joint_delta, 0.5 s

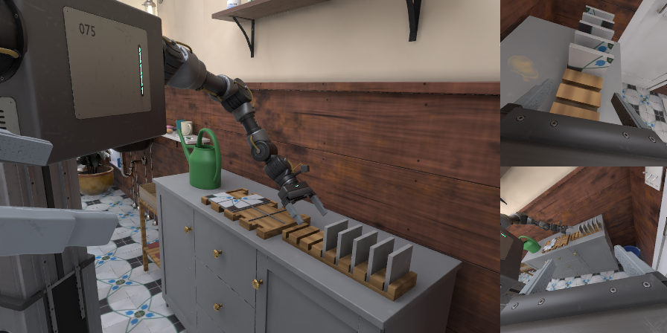R joints -28 62 52 132 -62 38 -97, 344 -348 435, 35 87 -34, 86 -44 -26, 110. L joints 47 74 -104 91 14 10 -113, 478 461 102, 65 -45 -61, -57 -82 0, 110. Torso joints 926. Base. Camera 536 -524 505, -26 94 -24, 96 27 2

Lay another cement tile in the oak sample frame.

R500500501500500501500500 L424396535356639595522500
